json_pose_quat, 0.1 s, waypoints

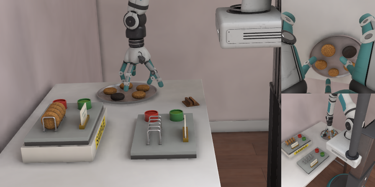R 465 -141 66, 0 0 -100, 81 -59 0, 158, tips 0 -114 131, 106 -35 133, 27 37 147, -64 88 134, -43 -14 147. Base. Camera 234 1607 617, 12 -94 -32, -99 -11 -6
{"arm": {"position": [0.465, -0.141, 0.066], "rotation": [0.000, -0.892, -0.452, -0.001], "gripper": 0.158, "thumb": [0.000, -0.114, 0.131], "index": [0.106, -0.035, 0.133], "middle": [0.027, 0.037, 0.147], "ring": [-0.064, 0.088, 0.134], "little": [-0.043, -0.014, 0.147]}, "base": [0.000, 0.000, 0.000]}

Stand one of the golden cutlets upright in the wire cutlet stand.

{"arm": {"position": [0.464, -0.142, 0.062], "rotation": [0.001, -0.870, -0.493, 0.000], "thumb": [0.000, -0.119, 0.128], "index": [0.110, -0.035, 0.131], "middle": [0.027, 0.036, 0.147], "ring": [-0.066, 0.091, 0.133]}, "base": [0.000, -0.001, 0.000]}
